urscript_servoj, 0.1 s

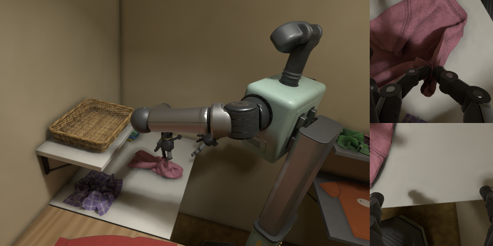R joints -7 25 -21 104 -27 -43 118, 497 -123 887, 54 34 -77, 53 -85 -1, 126, tips 0 -74 145, 23 102 130, 0 71 147, -23 102 129. L joints 72 32 -100 93 -65 -14 136, 494 133 930, 1 -9 -100, -98 20 -3, 0, tips 0 10 146, 23 -79 145, 0 -7 148, -23 -83 143. Torso joints 925. Base. Camera -250 872 1833, 56 -64 -53, -69 -71 13
servoj([-0.1151, 0.4281, -0.3724, 1.8226, -0.4719, -0.7563, 2.0590]) # right
rq_move(0) # right
set_thumb([0.000, -0.074, 0.145]) # right
set_index([0.023, 0.102, 0.130]) # right
set_middle([0.000, 0.071, 0.147]) # right
set_ring([-0.023, 0.102, 0.129]) # right
servoj([1.2508, 0.5650, -1.7512, 1.6150, -1.1365, -0.2505, 2.3661]) # left
rq_move(255) # left
set_thumb([0.000, 0.010, 0.146]) # left
set_index([0.023, -0.079, 0.145]) # left
set_middle([0.000, -0.007, 0.148]) # left
set_ring([-0.023, -0.083, 0.143]) # left
set_torso([0.925])
set_base([0.000, 0.000, 0.0000])

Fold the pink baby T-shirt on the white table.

servoj([-0.0887, 0.3939, -0.3862, 1.8272, -0.4971, -0.8336, 2.0921]) # right
rq_move(31) # right
set_thumb([0.000, -0.064, 0.145]) # right
set_middle([0.000, 0.062, 0.147]) # right
set_ring([-0.023, 0.103, 0.129]) # right
servoj([1.2494, 0.6263, -1.7775, 1.6747, -1.0718, -0.2722, 2.2424]) # left
set_thumb([0.000, -0.021, 0.127]) # left
set_middle([0.000, 0.038, 0.114]) # left
set_ring([-0.023, -0.088, 0.140]) # left
set_torso([0.924])
set_base([0.000, 0.000, 0.0002])
